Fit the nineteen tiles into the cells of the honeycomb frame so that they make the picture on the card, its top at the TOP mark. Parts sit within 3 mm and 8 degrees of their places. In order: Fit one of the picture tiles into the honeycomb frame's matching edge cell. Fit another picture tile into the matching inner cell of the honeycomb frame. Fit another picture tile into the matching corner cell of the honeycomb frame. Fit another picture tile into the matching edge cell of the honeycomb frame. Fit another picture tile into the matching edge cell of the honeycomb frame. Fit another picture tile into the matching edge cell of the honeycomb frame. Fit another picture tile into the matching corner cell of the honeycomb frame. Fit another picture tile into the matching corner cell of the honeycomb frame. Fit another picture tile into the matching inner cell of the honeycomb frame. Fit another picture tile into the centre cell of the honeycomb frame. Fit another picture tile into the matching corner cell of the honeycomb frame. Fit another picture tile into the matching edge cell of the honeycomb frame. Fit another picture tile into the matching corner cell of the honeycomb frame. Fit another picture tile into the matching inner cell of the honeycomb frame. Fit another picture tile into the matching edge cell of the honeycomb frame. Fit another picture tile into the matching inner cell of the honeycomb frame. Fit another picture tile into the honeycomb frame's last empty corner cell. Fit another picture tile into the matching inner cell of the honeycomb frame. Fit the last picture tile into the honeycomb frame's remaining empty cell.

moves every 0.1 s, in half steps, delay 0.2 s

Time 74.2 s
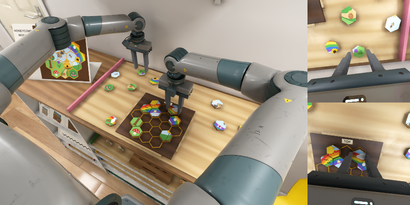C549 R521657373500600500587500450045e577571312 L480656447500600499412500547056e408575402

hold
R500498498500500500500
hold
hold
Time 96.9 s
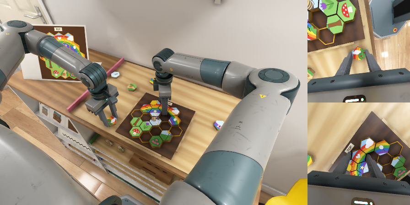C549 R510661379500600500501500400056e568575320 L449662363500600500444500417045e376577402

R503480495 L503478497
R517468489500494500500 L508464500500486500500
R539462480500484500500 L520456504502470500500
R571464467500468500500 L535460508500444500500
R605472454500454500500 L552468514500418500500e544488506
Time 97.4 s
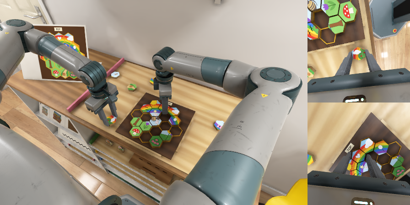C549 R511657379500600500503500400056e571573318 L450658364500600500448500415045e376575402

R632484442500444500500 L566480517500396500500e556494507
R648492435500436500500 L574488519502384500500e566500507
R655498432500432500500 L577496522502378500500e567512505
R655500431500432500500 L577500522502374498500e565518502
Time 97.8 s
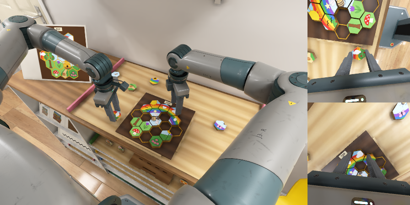C549 R529653371500600500530500404056e584570303 L458653366500600499494499400045e385573403

R650506434500434498500 L573506521502378498500e561518502
R637510437498440498500 L567510519500388498500e558518499
R612514448498450498500 L554512516500410498500
R580512463498464500500 L538512513500434498500
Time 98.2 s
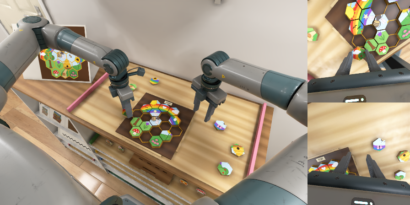C549 R556654360500600501564501423056e596570284 L471654370499600500562500421045e396576403

R548510478500478500500 L521510507502460498500
hold
R505500495500496498500
L498498500500498500500
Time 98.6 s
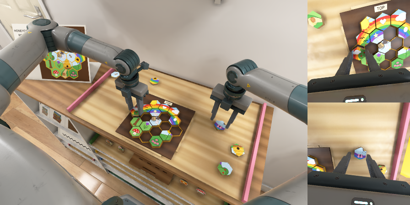C549 R569656354499600500578501437056e599571276 L478656372500600500586500448045e399578403

hold
hold
hold
hold
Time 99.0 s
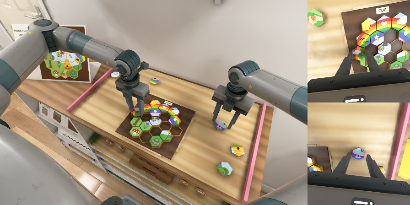C549 R570657354500600500579500439056e600571276 L478656373500600500587500451045e400578403

R496496501
L496498499
hold
hold
hold
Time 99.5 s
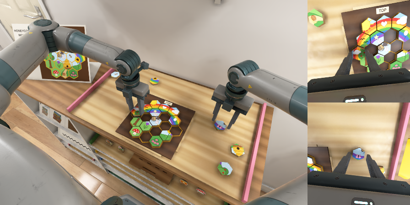C549 R569656354500600500579500439056e600571276 L478656373500600500587500451045e400578403

hold
R498506500 L498506500
R498514500 L498514500
R498520500 L498518500
R498520500 L498518500
R500516500 L498514498
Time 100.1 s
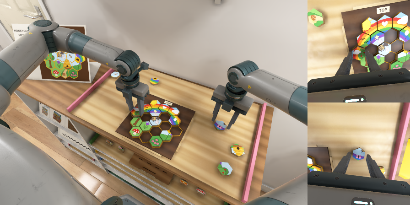C549 R569657354500600500579500439056e599572276 L478657373500600500587500451045e400578403

R500512500 L498510498
L498506498
R498502498
hold
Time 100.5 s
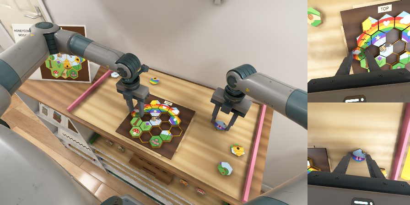C549 R569661354500600500579500439056e599574277 L478660373500600500587500451045e400580403

hold
hold
R498498500500500500479 L498500500500500500511
hold
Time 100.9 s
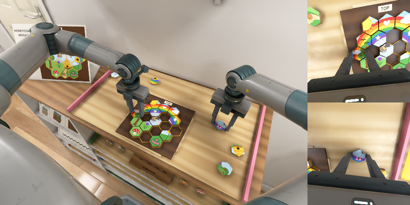C549 R569661354500600500579500439056e599574277 L478660373500600500587500451045e400581403

hold
hold
R498496500 L498496500
R496486499 L498486500500502500500
R494472499500504500500 L498474500500504500500
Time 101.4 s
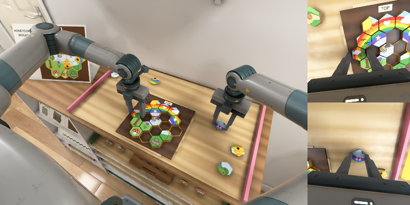C549 R569661354500600500579500439045e599574277 L478661373500600500587500451056e400581403

R488460499500516500500 L497466505500516500500
R479458503500530500500e495476513 L495464513500532500500e498486500
R464466506500550500500 L492470525500556500500e485472503
R449476509500568500500 L490478535500576500500
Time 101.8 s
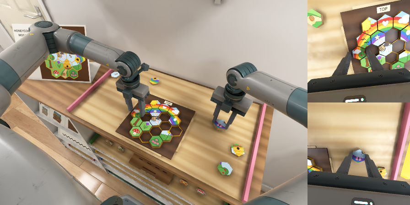C549 R569657355500600500576500435045e599571277 L478657373500600500584500446056e399578403

R436486512500586500500 L488488544500596500500
R429492515500598500500 L487494550500610500500
R425496514500606502500 L486496554500618500500
R423498513500608502500e474502552 L486498554500620500500
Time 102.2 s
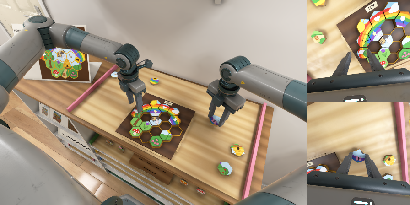C549 R560653356500600500543500410045e597569282 L477653380500600500552500415056e396574403

R423500513500608502500e474502550 L485498556500622500500
R423498513500608500500e472502553 L485498556500622500500
R423498515500610500500e470506553 L485498556500622500500
R423498515502610500500e467506554 L487498557500622498500
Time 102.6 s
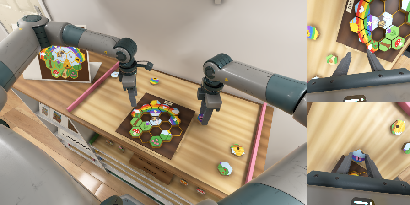C549 R547653359500600500482500402045e593570290 L474653389500600500484500401056e391573403

R423498513502610500500e468508552 L488498555500622498500
R423498513502610500500e466506552 L488498555500622500500
R425498514500610500500e463506553 L488498555502622500500
R425498514500610500500 L488498555502622500500
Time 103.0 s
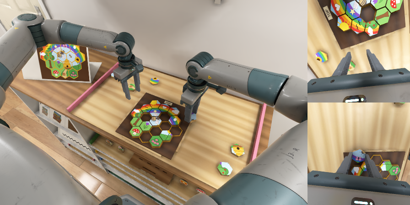C549 R534653362500600500426500433045e588570299 L472653399500600500423500436056e388572403

R425500514500608500500 L486498554500622500500
R425500514502608500500 L486500554500620500500e496496501
R429504513502602500500 L487506550500614500500
R438508511502590500500 L490510543502600500500
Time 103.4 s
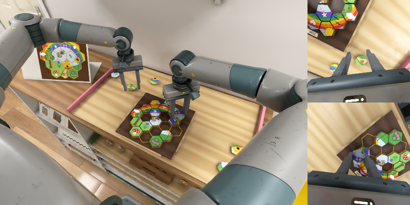C549 R522653365500600500400500491045e581571308 L470653409500600500400500503056e386572403

R451510507500570502500 L494512534502578500500
R466510505500550502500e479508522 L497512524502556500500
R479506501500530500500 L497510514502534500500
hold
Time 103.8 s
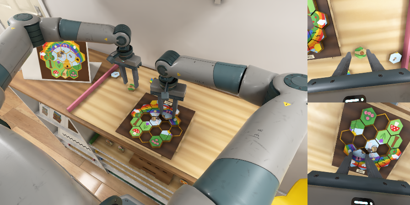C549 R512655367500600500408500540045e576574313 L468655416500600500417500556056e386572403

R497500497500506500500
hold
L500498498500500500500
hold
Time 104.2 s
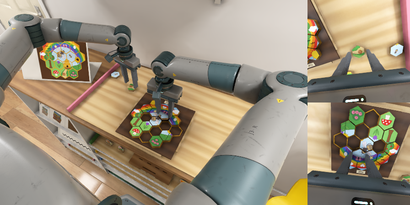C549 R510656367500600500413500549045e575573314 L468657418500600500423500564056e386573403

hold
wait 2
R503498497 L501496496
hold
L503496497
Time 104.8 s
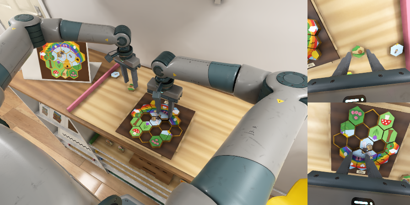C549 R510656367500600500413500549045e575573314 L468657418500600500423500564056e386573403

hold
L501498496
hold
hold
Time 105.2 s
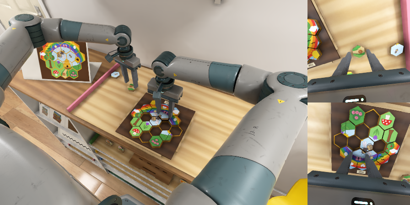C549 R510656367500600500413500549045e575573314 L468656417500600500423500564056e386573403

R501506496 L498506498
R501512496 L498516498
R500516498 L498522498
R500516498 L499522496
R500514498 L501518496
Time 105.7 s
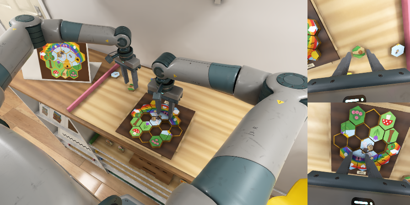C549 R510657367500600500413500549045e575574314 L468659417500600500423500564056e386574403

R500510498 L500514498
L500508498
hold
hold
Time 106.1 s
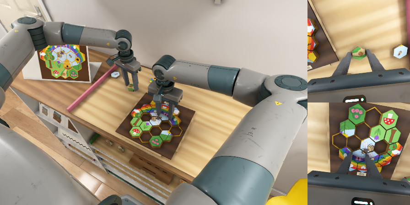C549 R510659367500600500413500549045e575576314 L468662417500600500423500564056e387575403

hold
R498502498500500500511 L500498498500500500479
hold
hold
R500502498
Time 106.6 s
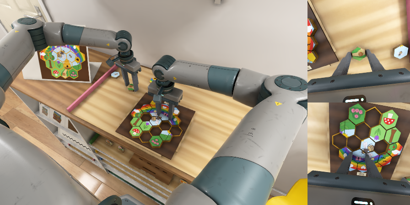C549 R510659367500600500413500549056e575576314 L468662417500600500423500564045e387576403

R500500498 L500494498
R501492496 L501484496
R506480493 L502470492500498498500
R520470484500498500500 L506458475500490500500
R541466474500494500500 L511454453500480500500
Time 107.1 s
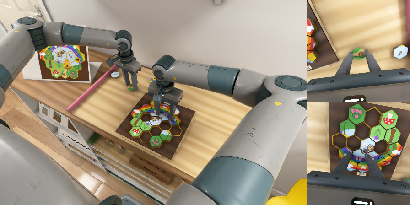C549 R510659367500600500413500549056e575575314 L468661417500600500423500564045e386575403

R569472456500490500500 L520462420500466500500
R593480441500486500500 L530474396500452500500
R612488429500482500500 L537486375500442500500
R622494423500480500500 L537492365498438502500
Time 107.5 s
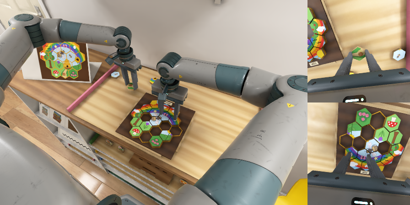C549 R518654362500600500411500545056e583572305 L470654409500600500415500553045e387572403

R627498420500480500500e573490379 L538496359498436502500e561502502
R629500420500482500500e565490375 L537498357498434500500e570502499
R629498420500482500500e555492375 L537500357498432500500
R627498420498480500500e550498372 L537500357498432500500
